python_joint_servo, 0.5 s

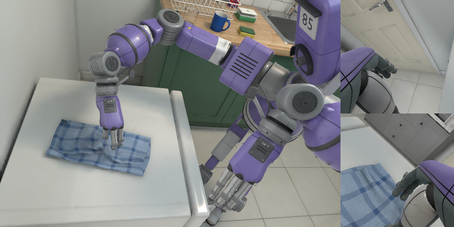R joints -30 110 55 80 135 -60 -63, 541 -373 906, 3 3 -100, 54 84 4, 50, tips 15 16 125, 24 79 126, 6 82 126, -10 40 66. L joints 143 17 -80 97 -106 96 -102, 531 -34 1069, 0 0 -100, -100 0 0, 96, tips 15 12 123, 21 -106 124, 4 -106 125, -13 -107 122. Torso joints 322. Camera 872 -68 1510, -64 -29 -71, -59 77 23
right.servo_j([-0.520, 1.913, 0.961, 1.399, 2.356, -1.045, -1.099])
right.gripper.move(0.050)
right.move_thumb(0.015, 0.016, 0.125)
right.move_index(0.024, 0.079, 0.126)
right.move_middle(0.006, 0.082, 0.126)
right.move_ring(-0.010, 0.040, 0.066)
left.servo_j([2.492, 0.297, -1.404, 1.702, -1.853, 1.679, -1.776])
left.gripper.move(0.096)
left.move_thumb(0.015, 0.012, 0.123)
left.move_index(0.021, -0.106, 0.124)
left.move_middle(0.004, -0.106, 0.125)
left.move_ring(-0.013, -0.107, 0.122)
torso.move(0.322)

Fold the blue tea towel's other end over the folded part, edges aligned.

right.servo_j([-0.416, 1.808, 0.915, 1.626, 2.200, -0.963, -0.866])
right.gripper.move(0.015)
right.move_thumb(0.015, 0.033, 0.125)
right.move_index(0.024, 0.061, 0.126)
right.move_middle(0.006, 0.065, 0.126)
